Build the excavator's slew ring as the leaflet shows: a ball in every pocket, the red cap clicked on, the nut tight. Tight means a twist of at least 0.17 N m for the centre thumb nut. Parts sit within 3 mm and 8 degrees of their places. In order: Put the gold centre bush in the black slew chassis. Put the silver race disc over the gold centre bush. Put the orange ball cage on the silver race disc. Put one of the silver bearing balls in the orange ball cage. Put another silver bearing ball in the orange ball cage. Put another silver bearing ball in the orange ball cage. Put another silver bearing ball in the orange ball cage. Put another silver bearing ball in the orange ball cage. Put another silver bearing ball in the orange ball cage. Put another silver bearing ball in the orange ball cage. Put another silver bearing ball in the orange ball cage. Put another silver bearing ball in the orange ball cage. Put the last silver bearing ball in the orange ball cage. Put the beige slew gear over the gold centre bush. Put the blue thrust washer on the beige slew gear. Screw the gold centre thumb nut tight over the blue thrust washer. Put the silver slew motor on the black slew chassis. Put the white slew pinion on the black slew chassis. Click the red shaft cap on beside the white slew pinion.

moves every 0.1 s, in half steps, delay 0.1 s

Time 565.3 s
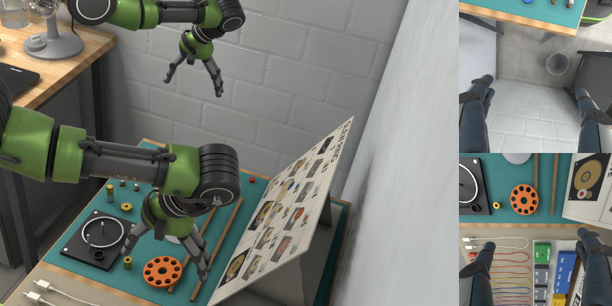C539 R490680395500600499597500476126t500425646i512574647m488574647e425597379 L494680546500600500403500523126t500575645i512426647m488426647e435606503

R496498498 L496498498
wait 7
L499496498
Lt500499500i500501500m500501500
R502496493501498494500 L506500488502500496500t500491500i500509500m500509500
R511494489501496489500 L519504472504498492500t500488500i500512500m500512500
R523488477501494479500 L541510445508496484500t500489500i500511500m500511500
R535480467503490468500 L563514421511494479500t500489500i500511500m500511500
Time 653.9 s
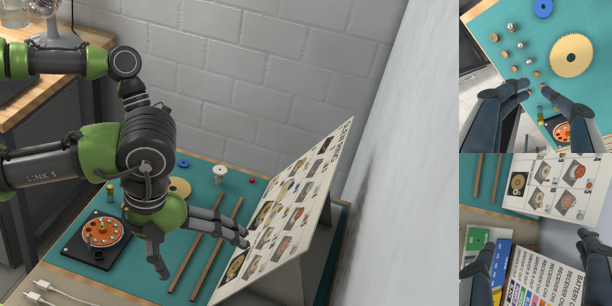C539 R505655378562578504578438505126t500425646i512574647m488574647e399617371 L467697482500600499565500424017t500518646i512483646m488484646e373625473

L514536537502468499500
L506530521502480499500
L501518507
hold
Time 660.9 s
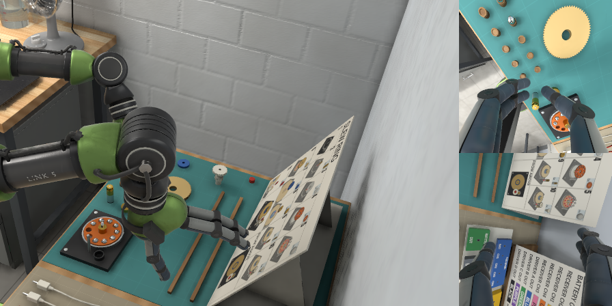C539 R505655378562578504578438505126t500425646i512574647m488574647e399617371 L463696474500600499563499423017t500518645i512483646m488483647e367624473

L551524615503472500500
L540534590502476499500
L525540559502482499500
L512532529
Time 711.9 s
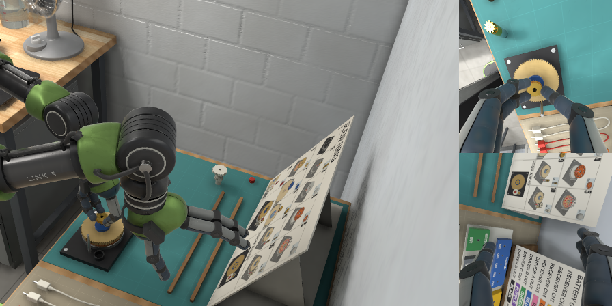C539 R505655378562578504578438505126t500425646i512574647m488574647e399617371 L453697434498600504578504438014t500517646i512485646m488487646e368624486

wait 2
L500498500499500498500m500503499
L498500501498500497500
L498502501
L497506500
hold
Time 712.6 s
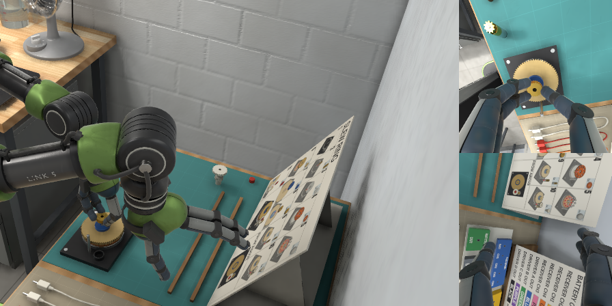C539 R505655378562578504578438505126t500425646i512574647m488574647e399617371 L453697434499600504578503438014t500517646i512485646m488487646e367624487

L499504498
L498502501
hold
hold
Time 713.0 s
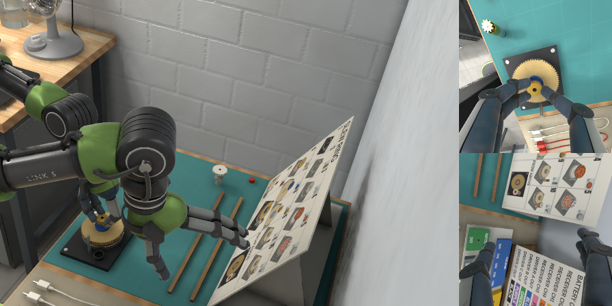C539 R505655378562578504578438505126t500425646i512574647m488574647e399617371 L453698434499600503578503438014t500517646i512485646m488487646e367624486

L497500500
hold
hold
hold
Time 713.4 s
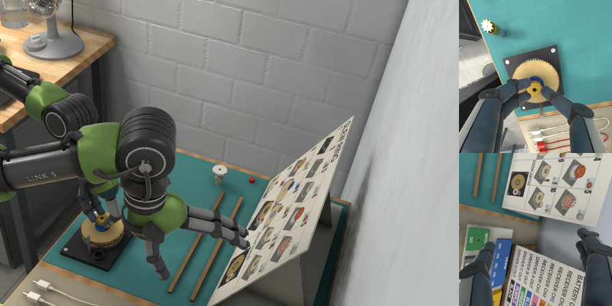C539 R505655378562578504578438505126t500425646i512574647m488574647e399617371 L453698434499600503578503438014t500517646i512485646m488486646e367624486

L497494500
L497488500
L497488500
hold
hold
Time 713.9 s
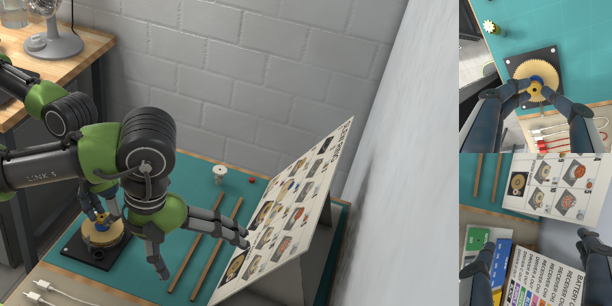C539 R505655378562578504578438505126t500425646i512574647m488574647e399617371 L453697434499600503578503438014t500517646i512485646m488486646e367624487

hold
L500498500
L500500500502500499500
hold
L497504500
L497504500
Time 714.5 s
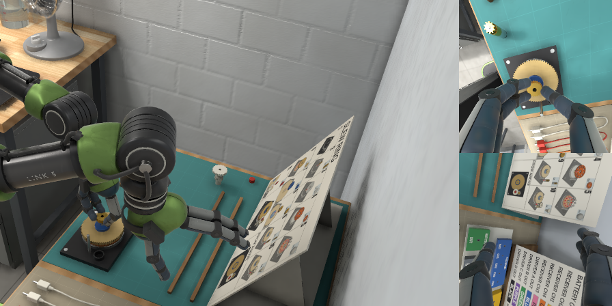C539 R505655378562578504578438505126t500425646i512574647m488574647e399617371 L453697434499600504578503438014t500517646i512485646m488486646e367624487

L499506498
hold
hold
L497500502
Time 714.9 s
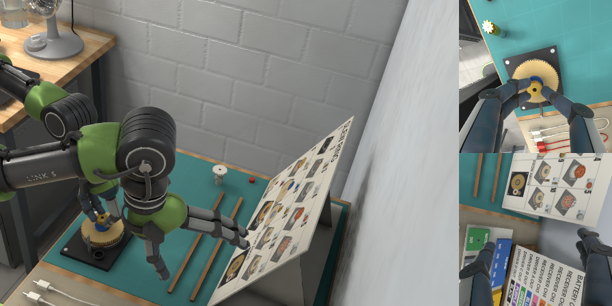C539 R505655378562578504578438505126t500425646i512574647m488574647e399617371 L453697434500600504578503438014t500517646i512485646m488486646e368624487

L496500501
hold
L497500500
hold
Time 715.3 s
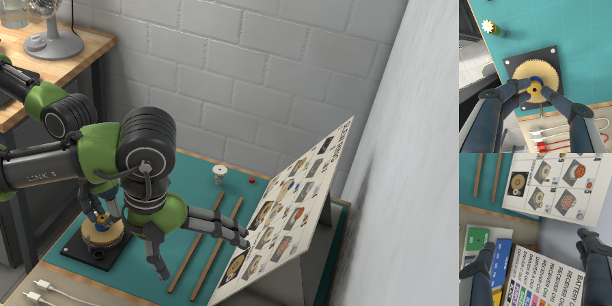C539 R505655378562578504578438505126t500425646i512574647m488574647e399617371 L453698434500600504578503438014t500517646i512485646m488486646e367624487

hold
L500494500
L498488501
L498486501
L497490500
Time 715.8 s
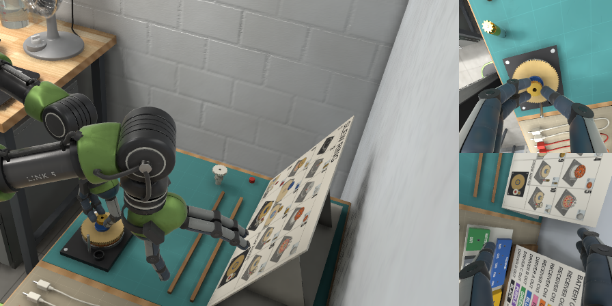C539 R505655378562578504578438505126t500425646i512574647m488574647e399617371 L453697434500600504578503438014t500517646i512485646m488486646e367624487

hold
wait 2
L497500500
L497502500503500500500
L497504500
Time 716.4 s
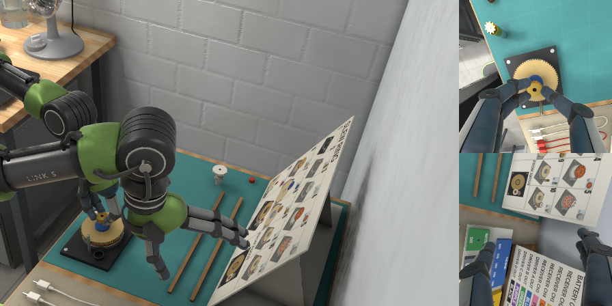C539 R505655378562578504578438505126t500425646i512574647m488574647e399617371 L453696434500600504578503438014t500517646i512485646m488486646e367624487

L499506498
L497506500
hold
L497502500
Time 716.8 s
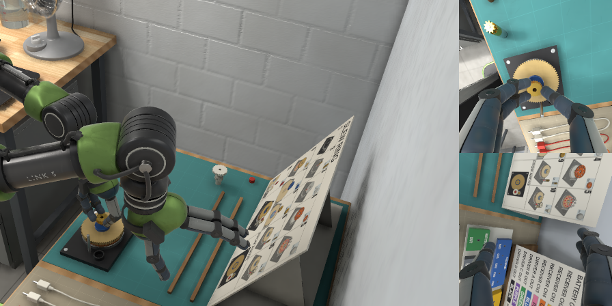C539 R505655378562578504578438505126t500425646i512574647m488574647e399617371 L453697434499600505578504438014t500517646i512485646m488486646e368624487

L498502501
Lt500492497m500502500
L500502500
hold
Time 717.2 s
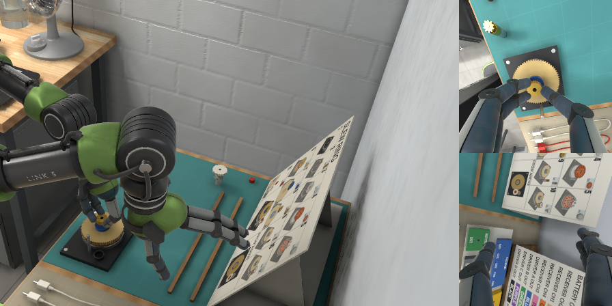C539 R505655378562578504578438505126t500425646i512574647m488574647e399617371 L453698434499600505578504438014t500516645i512485646m488486646e368624487

L497502500
Lm500504499
hold
hold
L497500502496530501500t500489495i500510496m500506498
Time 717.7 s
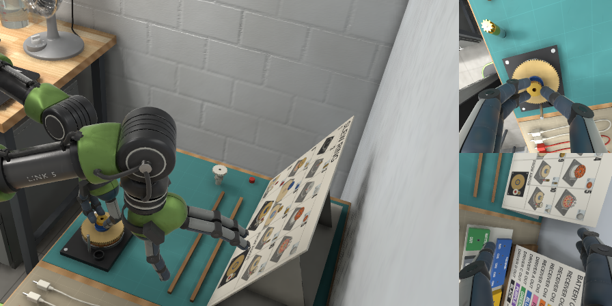C539 R505655378562578504578438505126t500425646i512574647m488574647e399617371 L453698433499600505578504438014t500516645i512484646m488486647e368624486

L497500502490560500500t500487495i500511496m500508498
L497500502488592501500
L498498501490612500500
L497498500493630501500m500506498
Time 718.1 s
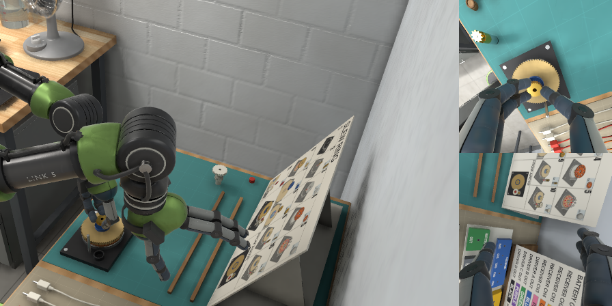C539 R505655378562578504578438505126t500425646i512574647m488574647e399617371 L453698434499600502560502420013t500516645i512485646m488487647e367624485

L497498500496642501500
L497498500497650500500
L497498500498650501500
L497498500498644501500
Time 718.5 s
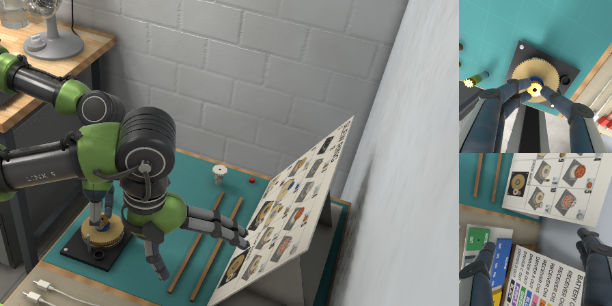C539 R504655378562578504578438505126t500425646i512574647m488574647e399617371 L453698434500600501490501401013t500516645i512485646m488488647e375625480

L497498500500636503500
L497498500500608503500t500493497i500506498m500504498
L496498498500558503500t500499500i500501500m500501500
L498498497500494503500t500502500i500499500m500499500
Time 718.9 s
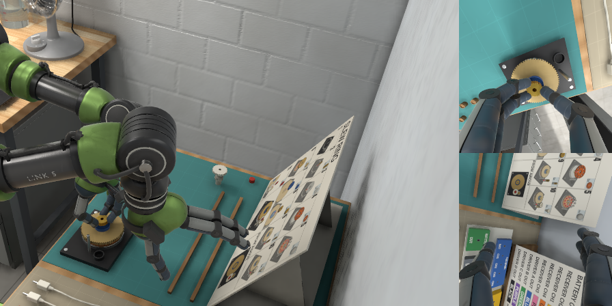C539 R505655378562578504578438505126t500425646i512574647m488574647e399617371 L453698434501600500424501435013t500516645i512485646m488487647e386626476

L499500498498430501500t500503500i500498500m500498500
L500500497500382500500
L499500498500356500500
L499498498500348500500
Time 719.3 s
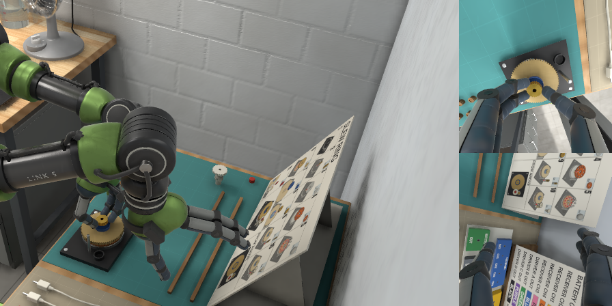C539 R505655378562578504578438505126t500425646i512574647m488574647e399617371 L453698434500600500439500421018t500519645i512482646m488484647e383626477

L500498500499346498500t500499500i500501500
L502496499498350497500m500498500
L502496499498364497500
L502496499498376497500t500501500m500501500
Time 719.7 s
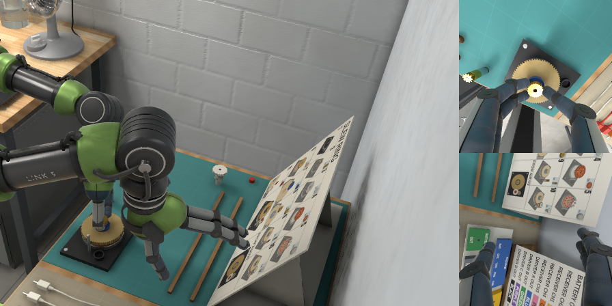C539 R504655378562578504578438505126t500425646i512574647m488574647e399617371 L453699434499600501520501402019t500519645i512483646m488484647e371625481

L502496499498402497500i500504500m500506500
L502498499499428496500
L499498498499478496500i500504500m500506499
L499500498500530497500i500501500m500503499
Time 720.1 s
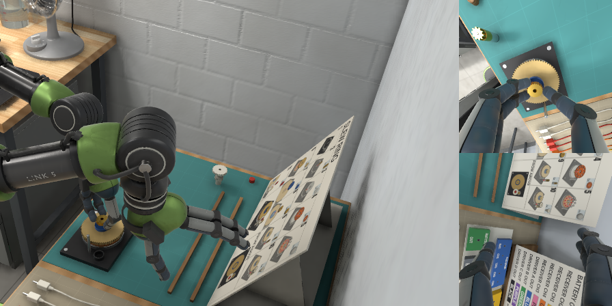C539 R505655378562578504578438505126t500425646i512574647m488574647e399617371 L453698434499600500572501431018t500520645i512485647m488485648e366624486

L498500497500576500500t500495498i500503498m500506497
L498498497500608500500t500490496i500507497m500509496
L498498497498628501500t500487495i500509496m500511495
L498496497497642500500t500489496i500508497m500509497
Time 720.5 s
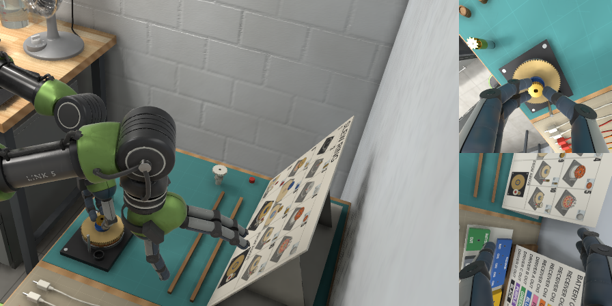C539 R504655378562578504578438505126t500425646i512574647m488574647e399617371 L453699434499600501551501414014t500519645i512486646m488488646e368624484

L498496497497650500500t500490497m500508497
L498496497496650501500t500490497i500509497m500509497
L496496498497646502500
L496496498500638503500
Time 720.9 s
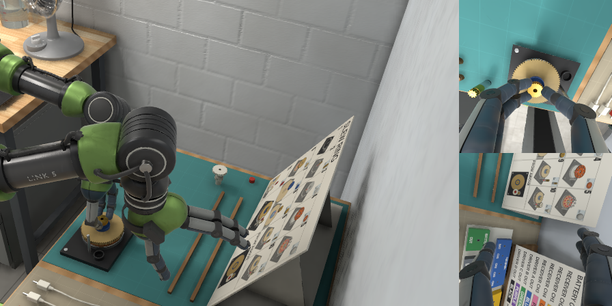C539 R505655378562578504578438505126t500425646i512574647m488574647e399617371 L453699434501600501473501404013t500517644i512486646m488488646e377625479

L496496498500616503500t500494498i500506498m500506498
L495496496500568503500t500499499i500502499m500502499
L495496496500508503500t500501500i500499500m500499500
L498498497501440502500t500502500i500499500
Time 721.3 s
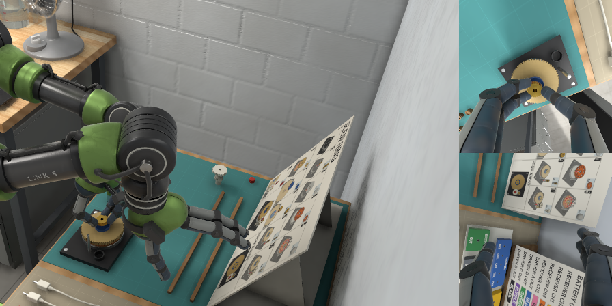C539 R505655378562578504578438505126t500425646i512574647m488574647e399617371 L453698434500600500419500441014t500517644i512485646m488487647e387626475

L498498497500390500500t500501500
L499498498500360500500
L497498500500348500500m500502499
L497498500498344501500t500499500m500503499
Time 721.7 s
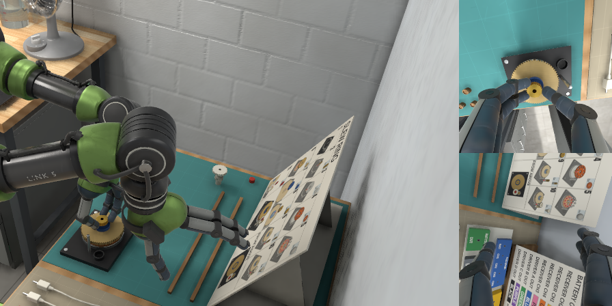C539 R505655378562578504578438505126t500425646i512574647m488574647e398617371 L453698434500600500453500412018t500519644i512484646m488484647e381626477

L499498498499348498500t500498500
L500498500499360498500t500497500i500501499m500503499
L502498499498374497500
L502498499498394497500t500499500
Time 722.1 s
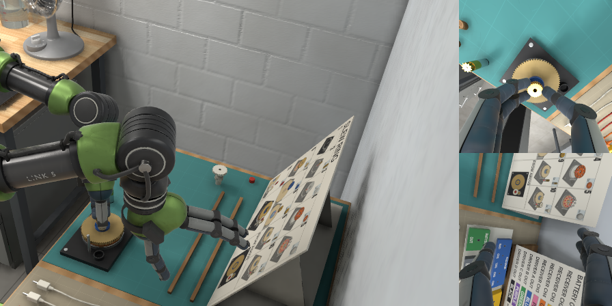C539 R504655378562578504578438505126t500425646i512574647m488574647e399617371 L453698434498600501535502406017t500519645i512484646m488486647e370624482

L500498497498422497500t500495498i500505499m500506498
L500496497499452496500t500490496i500508498m500509497
L499496498499476496500i500507498
Lt500493498i500505499m500508497
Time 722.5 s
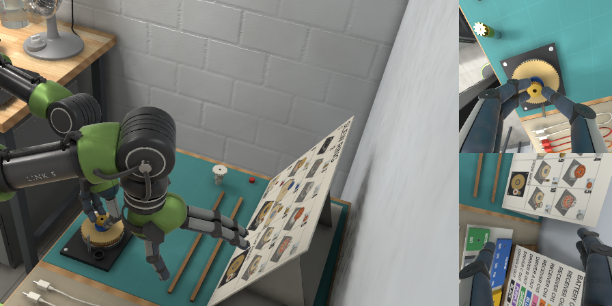C539 R505655378562578504578438505126t500425646i512574647m488574647e399617371 L453698434499600500575500434014t500517644i512485646m488486647e366624486

L499498498t500494498
Li500505498
L500498500500500500500
L500498500500504500500t500492497i500507497m500510496
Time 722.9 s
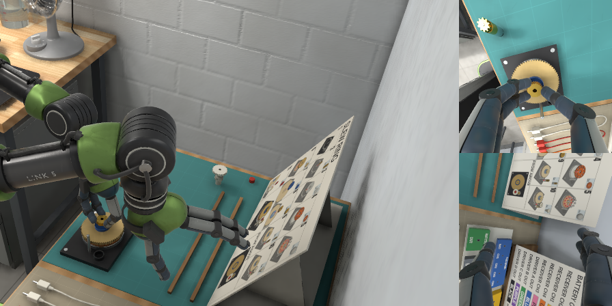C539 R505655378562578504578438505126t500425646i512574647m488574647e399617371 L453698434500600500578499438014t500517644i512485646m488486647e366623487

L499498498501530502500t500490496i500508497m500511496
L499498498501564502500
L499498498501598502500
L498498497500618500500m500510496
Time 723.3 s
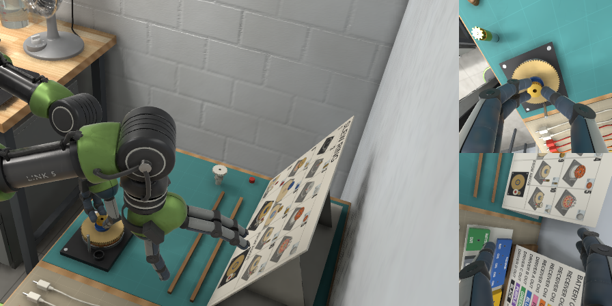C539 R505655378562578504578438505126t500425646i512574647m488574647e399617371 L453698434499600501564501424013t500517644i512486646m488487646e367624486

L496498498499634498500
L496498498497646500500
L496496498498650501500
L496496498497650502500
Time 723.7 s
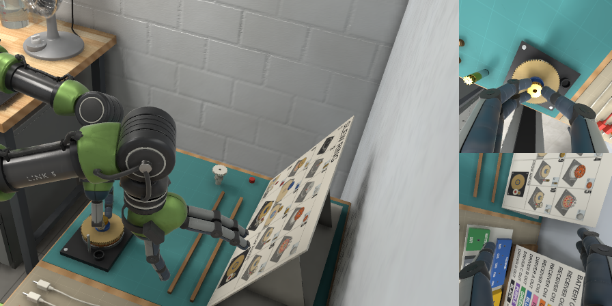C539 R505655378562578504578438505126t500425646i512574647m488574647e399617371 L453699434501600501496501400013t500517644i512486646m488487646e372625481

L494496499500642503500
L494496499500632503500t500491497i500507498
L494496499500596503500t500496498i500503499m500505498
L496496498500546503500t500501500i500500499m500499500
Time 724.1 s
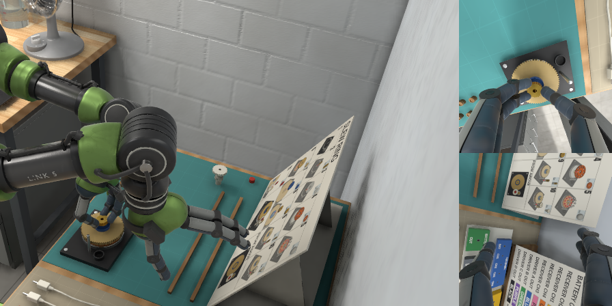C539 R505655378562578504578438505126t500425646i512574647m488574647e399617371 L453698434501600500426501432014t500517644i512485646m488487646e384626476

L496498498500480503500i500499500
L498498497501418502500
L499498498501376502500
L499498498500354500500
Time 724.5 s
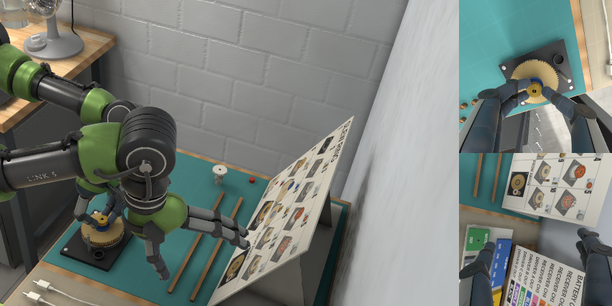C539 R505655378562578504578438505126t500425646i512574647m488574647e399617371 L453698434500600500435500424017t500518644i512484646m488483647e386626476

L497500500500346500500m500503499
L498500501500344500500
L498498501499352498500m500504499
L500498500498366497500
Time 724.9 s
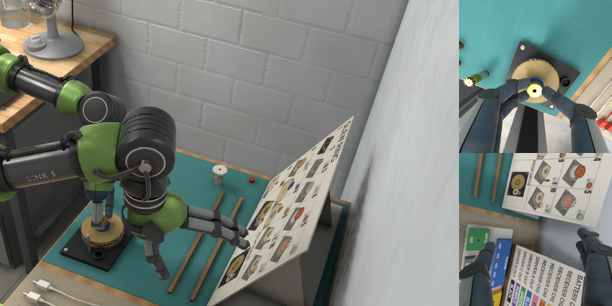C539 R504655378562578504578438505126t500425646i512574647m488574647e399617371 L453698434499600501514502401017t500518644i512484646m488484647e374625480

L500498500499380496500t500503501i500502500m500501499
L502498499499406496500i500504500
L500498497499436496500m500499500
L498498497499490498500i500499500
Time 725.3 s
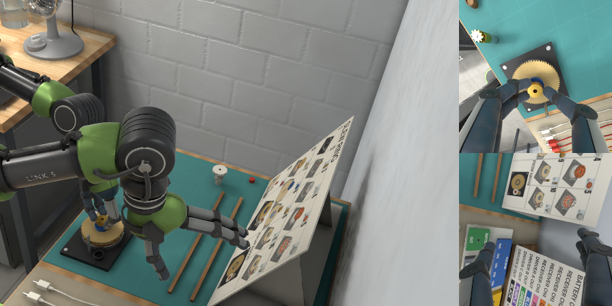C539 R504655378562578504578438505126t500425646i512574647m488574647e399617371 L453698434499600501571501429019t500521645i512485646m488484646e367624485

L496498498500544500500t500495499i500503499m500505499
L496500498500590500500t500490497i500507497m500509497
L498498497500616500500t500488495i500509496m500510496
L498498497497632500500t500494498i500506498m500505499
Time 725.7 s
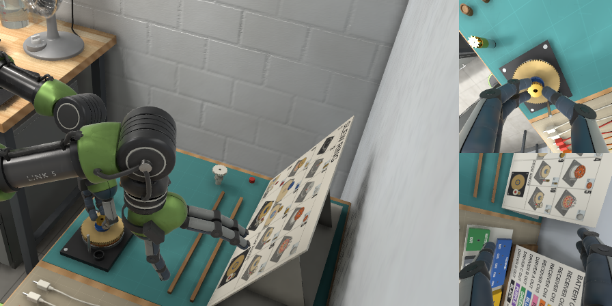C539 R505655378562578504578438505126t500425646i512574647m488574647e399617371 L453698434499600501553502415014t500518645i512486646m488487646e367624485

L498498497497644500500t500493498i500506498m500505499
L496496498497650500500t500492498i500508498m500506498
L496498498498650501500t500491497i500509497m500508497
L494498499498642501500t500490497i500510497m500509497
